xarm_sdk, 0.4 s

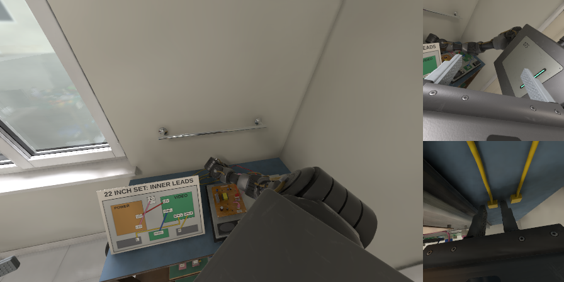R 427 -593 18, -36 -60 -72, 86 -51 0, 26. L 309 128 534, -26 -96 -7, -90 21 38, 110. Base. Head -46 38. Camera 110 -62 785, 55 -57 -61, -72 -70 0
right.set_servo_cartesian([426.9, -592.6, 18.5, -179.9, 43.9, 59.3])
right.set_gripper_position(201)
left.set_servo_cartesian([309.3, 128.1, 534.4, 100.3, -67.0, -24.6])
left.set_gripper_position(850)
base.move(0.0, 0.0, 0.0)
head.move(-45.7, 37.9)

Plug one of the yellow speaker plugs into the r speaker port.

right.set_servo_cartesian([425.7, -593.9, 16.1, -179.9, 44.0, 59.3])
left.set_servo_cartesian([309.3, 128.2, 534.4, 100.3, -67.0, -24.6])
base.move(0.0, -0.1, 0.0)
